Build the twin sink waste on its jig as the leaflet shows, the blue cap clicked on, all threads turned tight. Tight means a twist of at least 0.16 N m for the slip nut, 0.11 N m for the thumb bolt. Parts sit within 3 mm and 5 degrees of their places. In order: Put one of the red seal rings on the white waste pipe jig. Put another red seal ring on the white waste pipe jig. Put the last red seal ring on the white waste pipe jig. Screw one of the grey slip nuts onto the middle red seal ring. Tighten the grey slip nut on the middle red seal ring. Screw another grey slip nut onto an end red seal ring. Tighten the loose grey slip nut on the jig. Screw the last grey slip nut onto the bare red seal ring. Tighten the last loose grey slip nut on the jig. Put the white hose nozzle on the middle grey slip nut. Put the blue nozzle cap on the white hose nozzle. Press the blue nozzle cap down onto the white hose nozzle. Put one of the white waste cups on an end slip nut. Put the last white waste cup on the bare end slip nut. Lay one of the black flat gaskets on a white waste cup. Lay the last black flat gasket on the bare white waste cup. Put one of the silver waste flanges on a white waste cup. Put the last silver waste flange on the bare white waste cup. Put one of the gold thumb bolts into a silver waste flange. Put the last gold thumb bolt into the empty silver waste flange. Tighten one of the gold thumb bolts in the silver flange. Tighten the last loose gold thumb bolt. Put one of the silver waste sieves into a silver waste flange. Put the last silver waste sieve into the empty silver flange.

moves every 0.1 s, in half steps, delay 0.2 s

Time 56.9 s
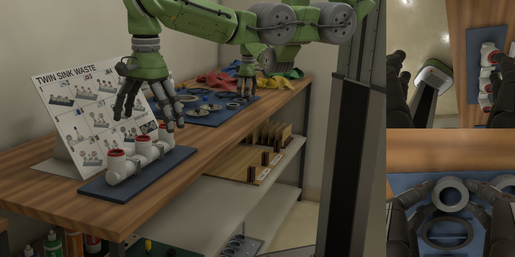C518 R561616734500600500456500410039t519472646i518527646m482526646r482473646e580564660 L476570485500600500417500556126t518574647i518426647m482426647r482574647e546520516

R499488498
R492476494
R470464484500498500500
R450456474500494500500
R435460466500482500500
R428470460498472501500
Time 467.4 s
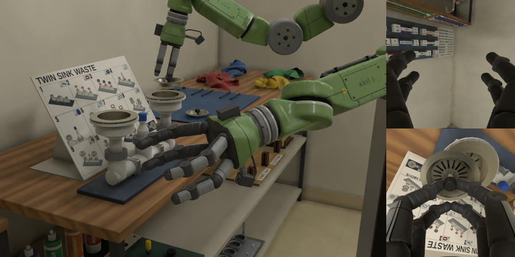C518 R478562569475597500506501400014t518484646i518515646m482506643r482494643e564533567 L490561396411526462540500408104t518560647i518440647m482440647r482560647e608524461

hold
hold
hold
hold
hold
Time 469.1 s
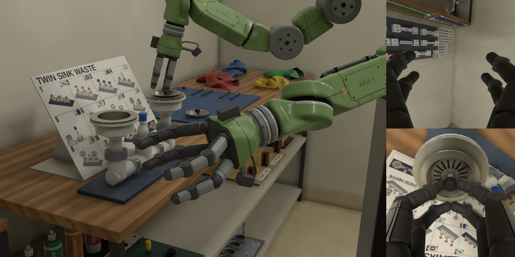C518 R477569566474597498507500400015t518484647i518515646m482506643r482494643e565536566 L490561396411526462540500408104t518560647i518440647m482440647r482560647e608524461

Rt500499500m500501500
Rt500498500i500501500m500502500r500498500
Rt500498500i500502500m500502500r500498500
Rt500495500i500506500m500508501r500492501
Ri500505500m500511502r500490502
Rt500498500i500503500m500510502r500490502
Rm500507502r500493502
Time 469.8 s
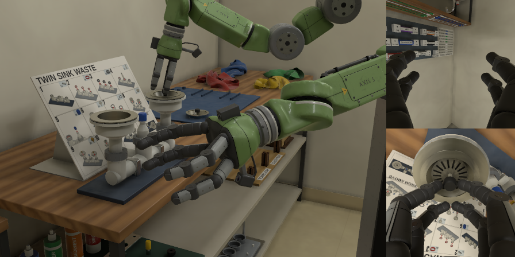C518 R477570566474597498507500400025t518479647i518520647m482512644r482488644e566537567 L490561396411526462540500408104t518560647i518440647m482440647r482560647e608524461

Rm500504501r500495501
Rm500503501
Rm500502500
hold
hold
R502484501
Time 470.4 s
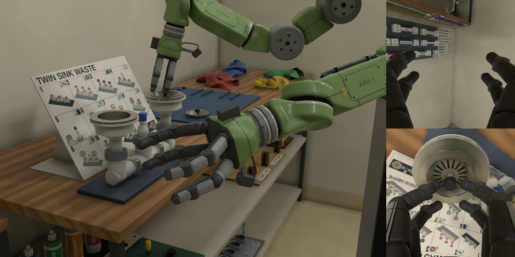C518 R477570566474597498507500400028t518478647i518522647m482522646r482478646e566537567 L490561396411526462540500408104t518560647i518440647m482440647r482560647e608524461

R505468509500502500500t500499500i500501500m500501500r500499500
R512464540500508500500
R520466573500514500500
R524472593500522500500
R525484599500528500500
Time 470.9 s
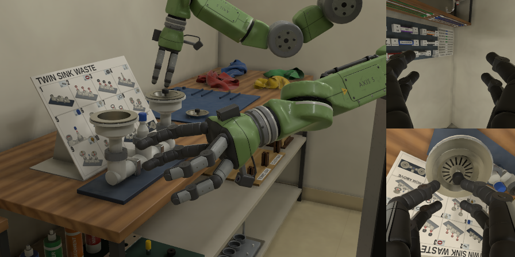C518 R479563574474597500502500400029t518477647i518523647m482523646r482478646e566534569 L490561396411526462540500408104t518560647i518440647m482440647r482560647e608524461

R527508596500528500500
R526532594502528499500
R523544591502528499500
R523548591502528499500
R525548591502526499500
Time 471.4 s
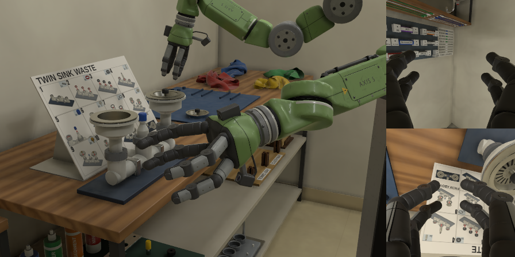C518 R486567600475597506476500403030t518477647i518523647m482523646r482477646e569537575 L490561396411526462540500408104t518560647i518440647m482440647r482560647e608524461

R524546589501526502500
R524548589501528502500
R524548589502528499500
R524546589502526499500
R523546591502526501500
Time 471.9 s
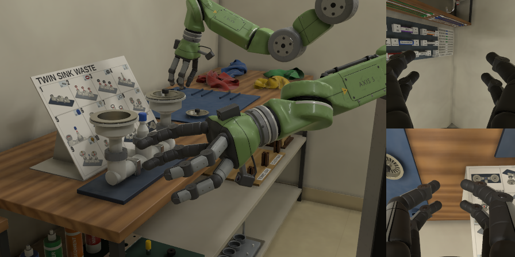C518 R492580625477597512452500412030t518477647i518523647m482523646r482477646e571540580 L490561396411526462540500408104t518560647i518440647m482440647r482560647e608524461

R523546591501528502500
R524546589500528500500
R524546589502526499500
R524546589502526501500
R522544587502522501500
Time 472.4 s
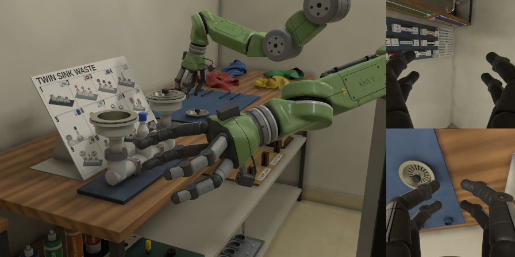C518 R499594650481597517432500427030t518477647i518523647m482523646r482477646e568541589 L490561396411526462540500408104t518560647i518440647m482440647r482560647e608524461

R522542581502516499500
R516530560502508499500
R511518538
R507506517
hold
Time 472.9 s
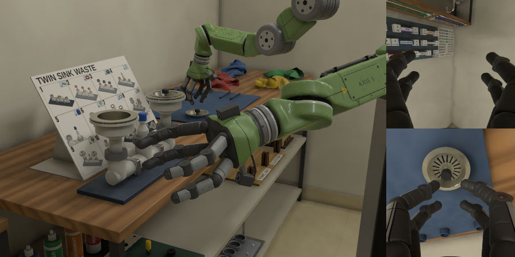C518 R503604669484597519423500436030t518477647i518523647m482523646r482477646e565538599 L490561397411526462540500408104t518560647i518440647m482440647r482560647e608524461

R501496498
hold
hold
hold
R499514498
R499530498t500504500i500497500m500498500r500502500
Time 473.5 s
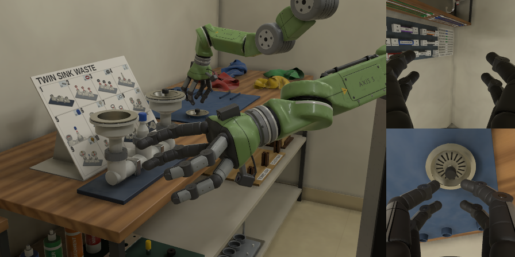C518 R504604669484597520423500436030t518477647i518523647m482523646r482477646e565538599 L490561396411526462540500408104t518560647i518440647m482440647r482560647e608524461

R501536498t500506500i500494500m500492500r500508500
R502532499t500506500m500490500r500510500
R504520499t500506500i500494500m500495500r500505500
Rt500505500i500494500m500495500r500505500
Rt500503499i500496498m500497499r500503499
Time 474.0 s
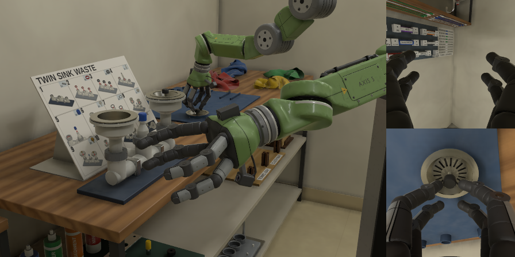C518 R503612669484597520423500436019t518483647i518518647m482515647r482485647e564538600 L490561396411526462540500408104t518560647i518440647m482440647r482560647e608524461

Rt500506497i500489496m500491497r500509497
Rt500511495i500483493m500486494r500513494
Rt500512495i500483493m500487494r500513494
Rt500513495i500482493m500490496r500510496
hold
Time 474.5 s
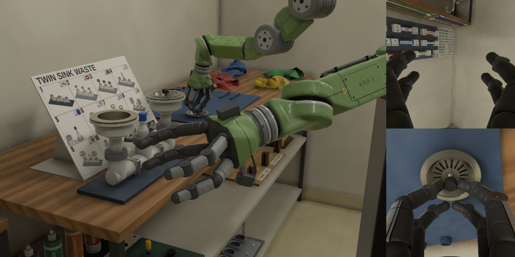C518 R503612669484597520423500436015t518485647i518516647m482506644r482494643e565539600 L490561396411526462540500408104t518560647i518440647m482440647r482560647e608524461

hold
hold
R501496498
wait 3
R500484492
R496468478
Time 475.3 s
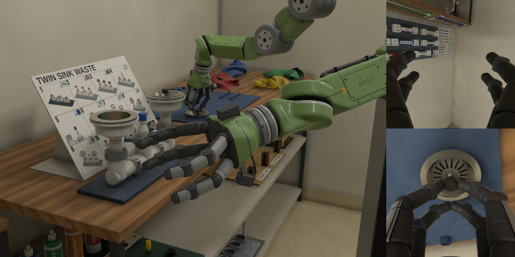C518 R503612669484597520423500436014t518486647i518516647m482506644r482494644e565539600 L490561396411526462540500408104t518560647i518440647m482440647r482560647e608524461

R488454453500494500500
R481448429500488500500
R477442415500484500500
R473438410500480500500
R473438410498478501500
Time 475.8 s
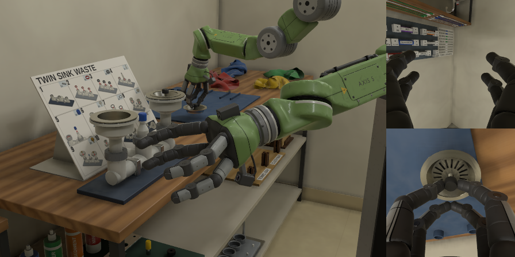C518 R499602658482596519427500431014t518486647i518516647m482506644r482494644e567541591 L490561396411526462540500408104t518560647i518440647m482440647r482560647e608524461

R474440412498476501500
R474440412498476501500
R472438412498478499500
R471438411499478498500
R473438410500476500500
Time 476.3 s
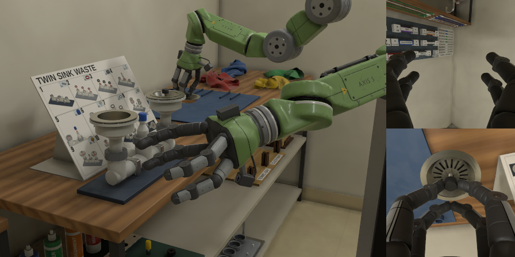C518 R492586634478596515443500418014t518486647i518516647m482506644r482494644e568541583 L490561396411526462540500408104t518560647i518440647m482440647r482560647e608524461

R473440410498476501500
R474438412498476501500
R474440412499476498500
R471440411499476498500
R471446409498476501500
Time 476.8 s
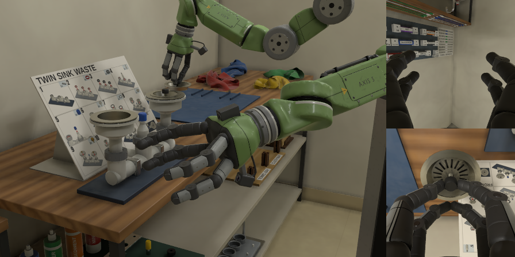C518 R484570610476596511462500408014t518486647i518516647m482506644r482494644e565537577 L490561396411526462540500408104t518560647i518440647m482440647r482560647e608524461

R472452406498476501500
R471462402498474501500
R468472399500474500500
R470484398500474500500
R470490398498474501500
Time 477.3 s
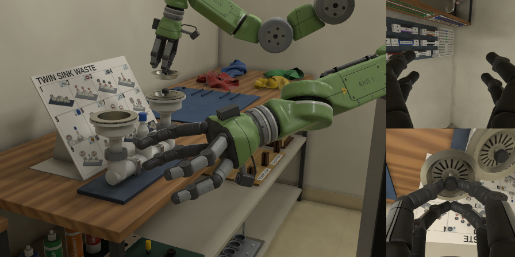C518 R475557584474597505484500401014t518486647i518516647m482506644r482494644e558531570 L490561396411526462540500408104t518560647i518440647m482440647r482560647e608524461

R468496399498472501500
R467500397498472501500
R469502397498472501500
R469506397498474501500
R467508397499474502500
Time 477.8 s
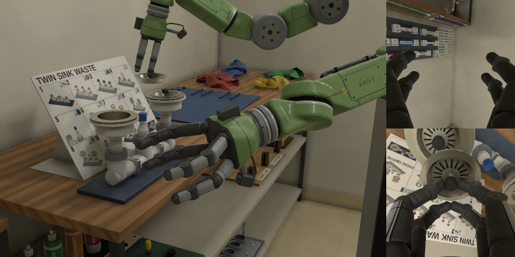C518 R465556555475597498509500400014t518486647i518516647m482506644r482494644e550528562 L490561396411526462540500408104t518560647i518440647m482440647r482560647e608524461

R468510399499474502500
R470512398498474501500
R470512398498474501500
R469514403499482502500
R471516409499488502500
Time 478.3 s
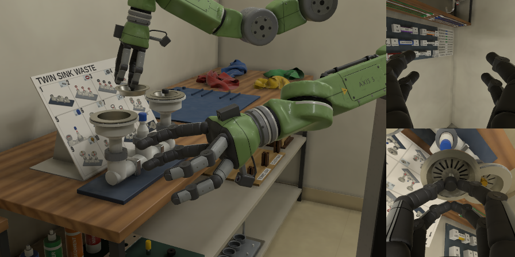C518 R456559527476597492533500406014t518486647i518516647m482506644r482494644e540523550 L490561396411526462540500408104t518560647i518440647m482440647r482560647e608524461

R477512430
R487506456
R495502483
R501500498
hold
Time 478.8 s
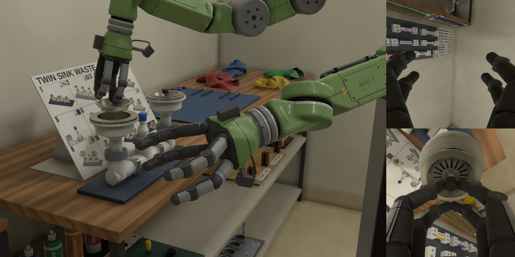C518 R449563508477597490541500409014t518486647i518516647m482506644r482494644e535518542 L490562396411526462540500408104t518560647i518440647m482440647r482560647e608524461

hold
hold
hold
R501500502
R501500504
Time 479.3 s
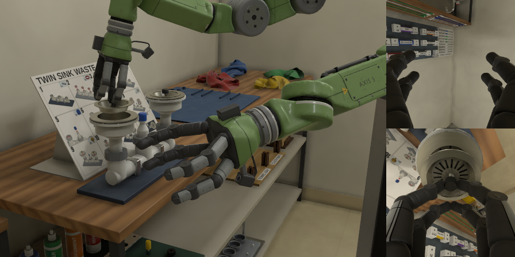C518 R449563508476597489541500409014t518486647i518516647m482506644r482494644e535518542 L490561396411526462540500408104t518560647i518440647m482440647r482560647e608524461

hold
hold
hold
R503506503
R503516503
